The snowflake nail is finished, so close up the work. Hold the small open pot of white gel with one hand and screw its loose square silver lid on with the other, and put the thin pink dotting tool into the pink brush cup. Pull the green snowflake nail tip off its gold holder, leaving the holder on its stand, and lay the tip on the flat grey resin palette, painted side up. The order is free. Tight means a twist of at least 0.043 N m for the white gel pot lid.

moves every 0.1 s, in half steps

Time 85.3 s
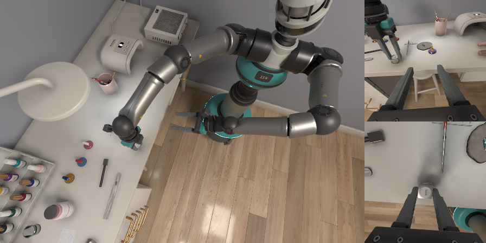C569 R461692298500600501532499595033e503613347 L501673320413542525527500596054e613617298

R500504500
hold
hold
R500500500
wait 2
R500502500e508496495
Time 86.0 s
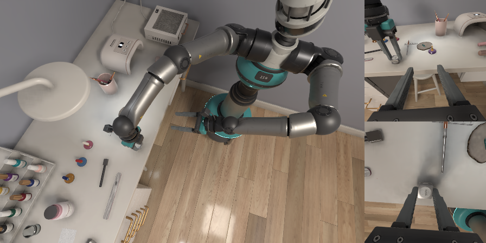C569 R461692298500600501532499595033e503613347 L501673320413542525527500596054e613617298

R500504500e512494490
R500504500
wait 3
R500502500
hold
hold
R498502499
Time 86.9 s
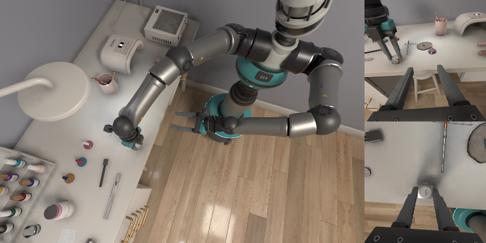C569 R461693298500600501532499595033e504612346 L501673320413542525527500596054e613617298

hold
hold
hold
R500502500497500501523
hold
R500500500500500500500
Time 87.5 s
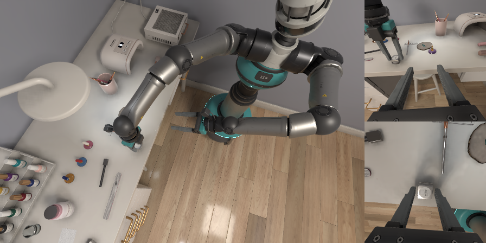C569 R461693298500600500532500595048e504612346 L501673320413542525527500596054e613617298

hold
hold
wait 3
R500498500
hold
R500490500
